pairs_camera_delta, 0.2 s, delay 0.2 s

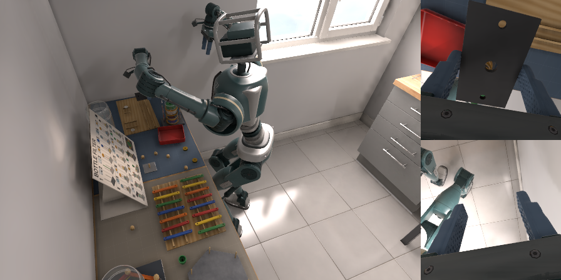R -26 -510 1462, -18 75 63, -35 -65 67, 60. L -325 -241 1338, -2 73 69, -37 -64 67, 68. Base. Camera 979, 2 -72 -69

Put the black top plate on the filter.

R: position x=+0 y=+0 z=+0 | L: position x=+94 y=+8 z=-14 rotation rx=-0.3 ry=+1.9 rz=+1.5 grip=-6
